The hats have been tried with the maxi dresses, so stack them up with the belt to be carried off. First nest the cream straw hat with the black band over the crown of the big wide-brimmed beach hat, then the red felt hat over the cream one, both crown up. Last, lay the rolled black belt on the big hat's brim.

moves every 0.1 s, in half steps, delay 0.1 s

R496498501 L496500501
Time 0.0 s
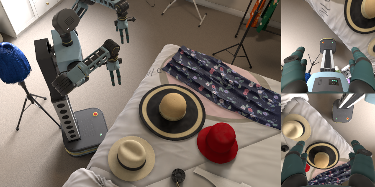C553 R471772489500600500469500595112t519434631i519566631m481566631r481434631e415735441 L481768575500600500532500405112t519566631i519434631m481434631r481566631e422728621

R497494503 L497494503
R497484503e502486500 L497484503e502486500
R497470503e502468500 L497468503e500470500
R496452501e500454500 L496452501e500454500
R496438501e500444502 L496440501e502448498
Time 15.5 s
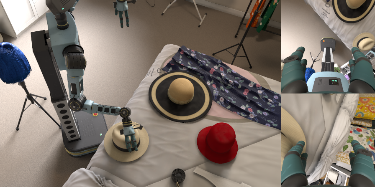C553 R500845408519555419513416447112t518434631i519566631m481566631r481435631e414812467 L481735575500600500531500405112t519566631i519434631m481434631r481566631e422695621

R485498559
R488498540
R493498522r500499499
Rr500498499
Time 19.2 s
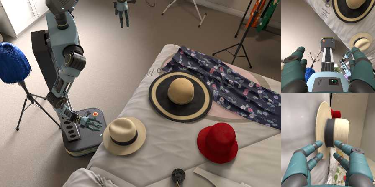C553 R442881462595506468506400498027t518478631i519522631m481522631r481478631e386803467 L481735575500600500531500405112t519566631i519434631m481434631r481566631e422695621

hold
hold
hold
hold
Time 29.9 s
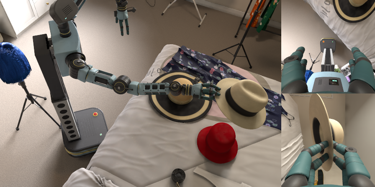C553 R611749441595481475481402504000t518496629i519508631m481509631r481496629e483770470 L481751574500600500531500405112t519566631i519434631m481434631r481566631e422711622

R490556502e500562502 L497560503e504556501
R490552502e500558502 L496554501e504556499
R491550504e500558502 L494554501e504556499
R491548504e500558502 L494552501e503556497
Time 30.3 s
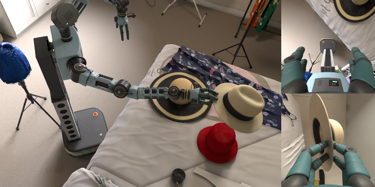C553 R611759441595481475481402505000t518496630i519508631m481509631r481496629e483780470 L481762575500600500531500405112t519566631i519434631m481434631r481566631e422720622

R491548504e500558500 L495554503e503556497
R490548502e500558500 L497552503e503556497
R490550502e500558500 L496554501e506556499
R490548502e500558500 L496552501e506554499
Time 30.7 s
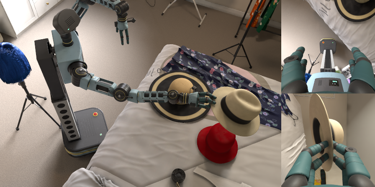C553 R611768441595481475481402505000t518496630i519508631m481509631r481496629e483789470 L481771575500600500531500405112t519566631i519434631m481434631r481566631e422729622

R491546504t500521488i500458459m500458461r500529481e500556500 L496550501e503554497
R491546504e500558500 L497552503e503554497
R490546502e500556500 L497552503e503556497
R490546502e500556500 L497552503e503556497
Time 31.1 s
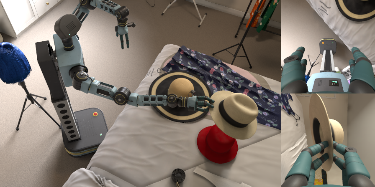C553 R611777441595481475481402505000t518496630i519508631m481509631r481496629e483798470 L481780575500600500531500405112t519566631i519434631m481434631r481566631e422738622

R490550502e500558500 L496552501e503556497
R490548502e500558500 L496552501e503556497
R490548502e500556500 L496550501e503556497
R491548504e500556502 L496552501e503556497
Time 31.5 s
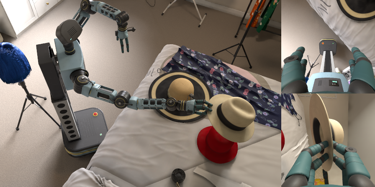C553 R610787441595481475481402505000t518496630i519508631m481509631r481496629e483808470 L481789575500600500531500405112t519566631i519434631m481434631r481566631e422747622

R491548504t500520489i500458458m500458460r500529482e500556502 L497552503e503554497
R491546504e500554502 L497550503e503554497
R492546502e500554500 L497552503e504554499
R492548502e500556500 L496552501e504556499
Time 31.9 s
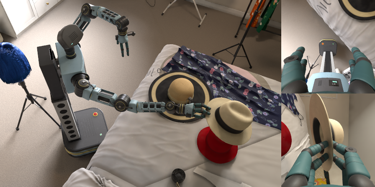C553 R610796441595481475481402505000t518496630i519508631m481508631r481496629e483817470 L481798575500600500531500405112t519566631i519434631m481434631r481566631e422756622

R490550502e500558500 L496554501e504556499
R491546504e500556500 L496550501e503554497
R491546504e500554500 L496550501e503552497
R492544502e500552502 L496548501e503552497
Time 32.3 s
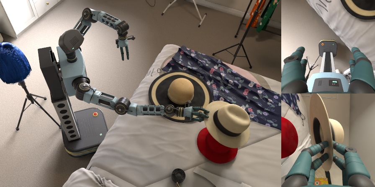C553 R610805441595481475481402505000t518496630i519508631m481508631r481496629e483826470 L481807575500600500531500405112t519566631i519434631m481434631r481566631e422765622

R492544502e500552502 L497548503e503552497
R492544502e500554502 L497550503e503554497
R491548504i500458457r500529482e500558500 L497552503e503554497
R491546504e500556498 L496550501e503554497
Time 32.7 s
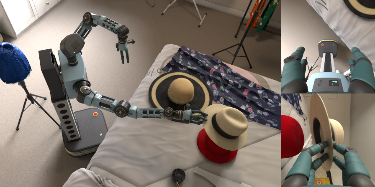C553 R610813441595481475481402505000t518496630i519508631m481508631r481496629e483834470 L481816575500600500531500405112t519566631i519434631m481434631r481566631e422774622

R492546502e500556500 L496550501e503554497
R492546502e500554500 L496550501e503556497
R492544502e500554500 L496548501e503556495
R493538504e500550498 L497542503e503554493
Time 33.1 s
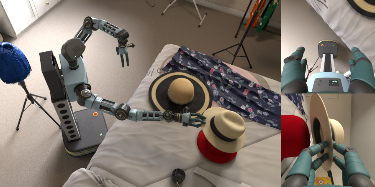C553 R610822441595481475481402505000t518496630i519508631m481508631r481496629e483843470 L481825575500600500531500405112t519566631i519434631m481434631r481566631e422783622

R492530502e500542498 L497534503e503544493
R492520502e500532498 L497524503e503532495
R491510504e502522500 L496514501
R491502504
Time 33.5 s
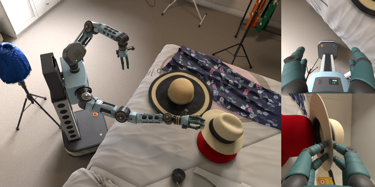C553 R610828441595481475481402505000t518496630i519508631m481508631r481496629e483850470 L481831575500600500531500405112t519566631i519434631m481434631r481566631e422791621

Rt501519490i500458456m500458459r500528483
hold
hold
R494512501501500504500
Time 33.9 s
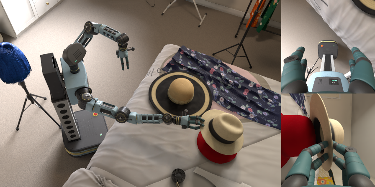C553 R610829441595481475481402505000t519495630i519508631m481508631r481496630e483851470 L481832574500600500531500405112t519566631i519434631m481434631r481566631e422792621

R496530501502500510500
R498544500504500516500
R498548498504500518500
R498546498504500518500i500458456r500529482
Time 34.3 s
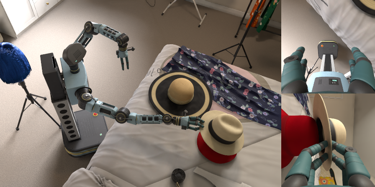C553 R611833441596485475486401504000t519495630i519507631m481508631r481495630e483851468 L481832575500600500531500405112t519566631i519434631m481434631r481566631e422792621

R496544499504500518500t500520489m500459460r500530481
R496542501504500518500
R494540501506500517500t500521488m500460461r500531479
R494538501505500515500
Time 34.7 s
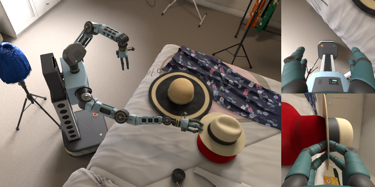C553 R611842441597496475496400501000t519494631i519506630m481506630r481494631e482851466 L481832575500600500531500405112t519566631i519434631m481434631r481566631e422792621

R495536503504498516500t500523487i500460458m500461462r500532478
R495526503
R495512503501500506500i500462460m500462464r500534477
hold
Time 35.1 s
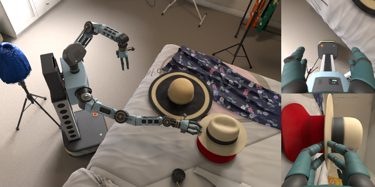C553 R611849441597505475505400499000t518492631i519504629m481505629r481493631e482850466 L481832574500600500531500405112t519566631i519434631m481434631r481566631e422792621

R495498503502500502500
Rt500525486i500462462m500463465r500535476
hold
hold
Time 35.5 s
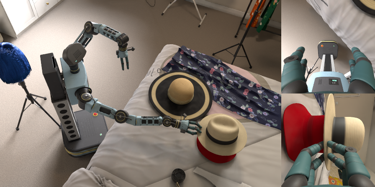C553 R611849441597507475506400498000t518492631i519504628m481505629r481493631e482850466 L481832575500600500531500405112t519566631i519434631m481434631r481566631e422792621

R488496503501500506500
R479498505503500512500
R469500509503500514500
R461502511503500512500i500463463m500463466r500535475
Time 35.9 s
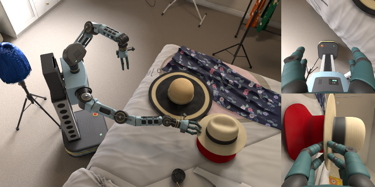C553 R610849441596509475509400497000t518492631i519504628m481505629r481492631e481851463 L481832575500600500531500405112t519566631i519434631m481434631r481566631e422792621

R459500511502500508500
R456500512501500506500
R456498514t500526485i500463464m500464467r500536474e467506454
R458498514501500504500e470500460
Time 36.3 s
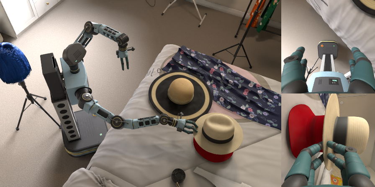C553 R604850443596515475515401496000t518492632i519504628m481505629r481492632e475853454 L481832574500600500531500405112t519566631i519434631m481434631r481566631e422792621

R469498509
hold
Ri500464465m500464468r500537473
L498500502
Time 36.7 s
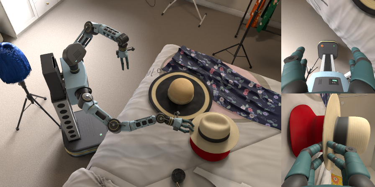C553 R599850444595517475516401496000t518492632i519504628m481505629r481492632e471853449 L481832575500600500531500405112t519566631i519434631m481434631r481566631e422792621

hold
R492496502t501527484i500464466
R475498499502500502500
R456498498
R439498495
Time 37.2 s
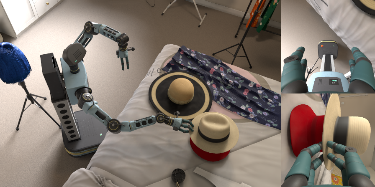C553 R598850444595517475516401496000t519492632i519504628m481505629r481492632e470853448 L481832575500600500531500405112t519566631i519434631m481434631r481566631e422792621

R433498495500502502500
R433498495i500464467m500464469r500537471
R436498496
R435500494500502502500
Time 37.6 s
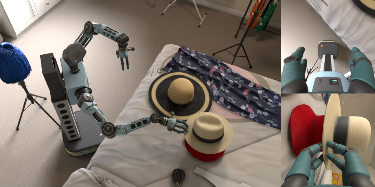C553 R588850443595517475517402495000t519492632i519504628m481505629r481492632e462852439 L481832575500600500531500405112t519566631i519434631m481434631r481566631e422792621

R435500494
R433500495500504502500
R435498494t500527483i500464468m500465470r500538471
R435498494
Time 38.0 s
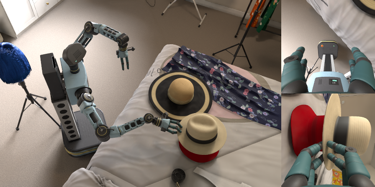C553 R577850442595518474517402495000t519492632i519504628m481505629r481492632e452848432 L481832575500600500531500405112t519566631i519434631m481434631r481566631e422792621

R435498494500502502500
R438498496
R442500497501502504500
R460500497t500528483i500465469m500465471r500538470
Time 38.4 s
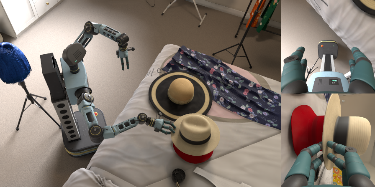C553 R567850441595518473517402495000t519492631i519504628m481505629r481492632e443842428 L481832575500600500531500405112t519566631i519434631m481434631r481566631e422792621

R477500499500502502500
R492498500
hold
hold
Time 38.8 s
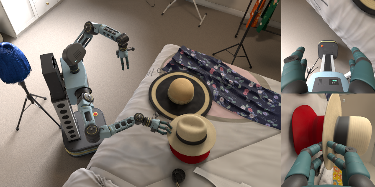C553 R562850440594519473518402494000t518492631i519504628m481505629r481492632e439839427 L481832575500600500531500405112t519566631i519434631m481434631r481566631e422792621

R496498501i500465470m500465472r500539469
L496498501
L496496501
Re504498501 L496492501e502494500
L498490500e502490500
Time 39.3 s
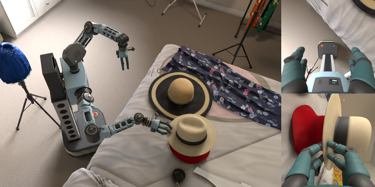C553 R562850440594519473518402494000t518492631i519504628m481505629r481492632e439839427 L481832575500600500531500405112t519566631i519434631m481434631r481566631e422792621

L498486500e502486500
Rt500528482i500466471r500539468e504486501 L498484502e502484500
Re504484501 L497480503e502482500
Re504482501 L497478503e502478500
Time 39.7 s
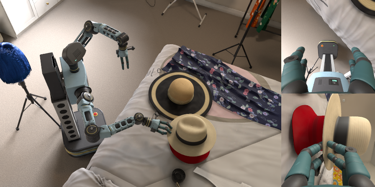C553 R562850440594519473518402494000t518492631i519504628m481505629r481492632e439837427 L481830574500600500531500405112t519566631i519434631m481434631r481566631e422790621

Ri500466472m500466473r500539467e504480501 L496476501e502476498
R498500500e504476501 L498472500e502474498
Re506474501 L498470500e502470498
Re506472501 L498466500e502468500
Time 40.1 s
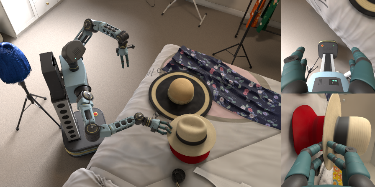C553 R562850440594519473518402494000t518492631i519504628m481505629r481492631e439833427 L481826575500600500531500405112t519566631i519434631m481434631r481566631e422785621

Re506470501 L496464501e502466500
Re507468503 L496462501e502464500
Re509468502 L497458503e502460498
Re509466502 L498456502e502458498
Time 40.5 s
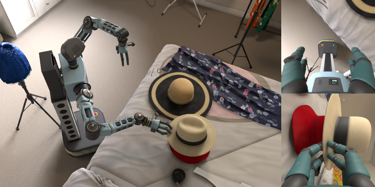C553 R562850440594519473518402494000t518492631i519504628m481505629r481492631e440828427 L481820575500600500531500405112t519566631i519434631m481434631r481566631e422780621

R496500501500502502500t500529481i500466473m500466474r500540466e511466502 L498454500e502456498
Re511464504 L498452500e502454500
Re511462504 L496450501e502452500
Re513462503 L497448503e502450500
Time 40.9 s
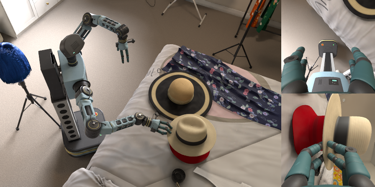C553 R562850440594519472518402494000t518492631i519504628m481505629r481492631e441822427 L481812575500600500531500405112t519566631i519434631m481434631r481566631e422772621

Re513462505 L496448501e502448498
Re513464505 L498446500e502448498
Re513464505 L498444500e502448498
Ri500467474m500466474r500540465e515464505 L497442503e502448498
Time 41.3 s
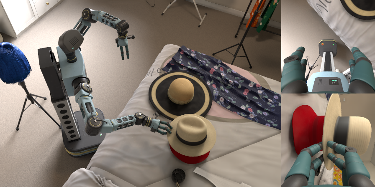C553 R562850440594519472518402494000t518492631i519504628m481505629r481492631e443815428 L481803575500600500531500405112t519566631i519434631m481434631r481566631e422763621

Re516466507 L497442503e502448498
Re516466507 L496440501e501448496
Re516468507 L498440500e503448495
Re516468509 L498442500e503448495
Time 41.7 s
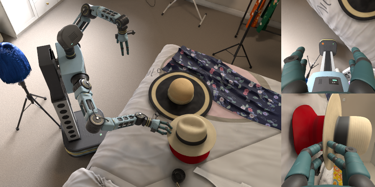C553 R562850440594519472518402494000t518492631i519504628m481505629r481492631e445809429 L481793575500600500531500405112t519566631i519434631m481434631r481566631e422754621

Re516470509 L496444501e502448498
Re516470509 L496446501e502448500
Re517470511 L496446501e502448500
Ri500467476m500467476r500540464e517472511 L497446503e502448500
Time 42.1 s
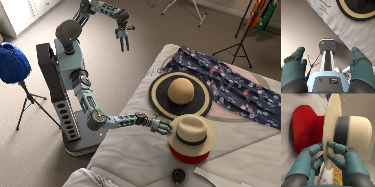C553 R562850440594519472518402494000t518492631i519504628m481505629r481493631e448803430 L481784574500600500531500405112t519566631i519434631m481434631r481566631e422745621

Re515474511 L497446503e502448498
Re515474511 L497448503e502448498
Re515474513 L498446500e503448497
Re516474515 L498444500e503448497
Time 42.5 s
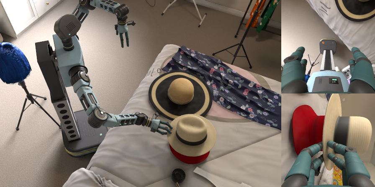C553 R562850440594519472518402494000t518492631i519505629m481506629r481493631e450799432 L481775575500600500531500405112t519566631i519434631m481434631r481566631e422736621

Re516476515 L498444500e503448497
Re514476515 L496446501e502448498
Rt501529480r500540463e514478515 L496448501e502448500
Re514478517 L497448503e502448500
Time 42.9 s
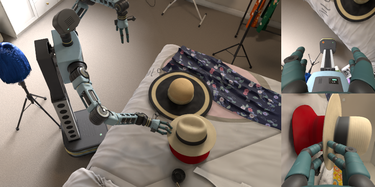C553 R562850440594519472518402494000t518492631i519505629m481506629r481493631e452794434 L481765574500600500531500405112t519566631i519434631m481434631r481566631e422727621

Re515478519 L497446503e502448500
Re515478519 L497446503e502448498
Re513480520 L496446501e502448498
Re513480522 L496448501e502448498
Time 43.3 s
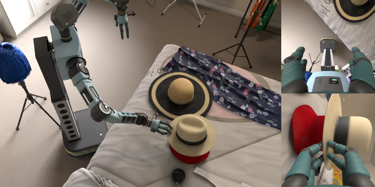C553 R562850440594518472518402494000t519492631i519505629m481506629r481493631e455790437 L481756575500600500531500405112t519566631i519434631m481434631r481566631e422718621

Re512482524 L496452501e502450500
Re512482524 L496454501e502450502
Rt500529480i500468476m500467476r500541462e510482526 L497456503e504450501
R497496503e510484526 L497458503e504452501
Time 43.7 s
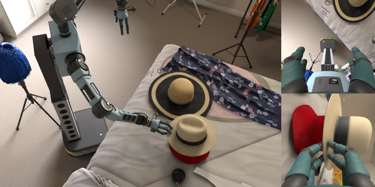C553 R562851440594518472518402494000t519492631i519505629m481506629r481493631e457787441 L481748575500600500531500405112t519566631i519434631m481434631r481566631e422709621

Re510486524 L496460501e504458499
Re509488523 L496462501e503464497
Re507490523 L496464501e503468497
Re507490521 L497466503e502470498
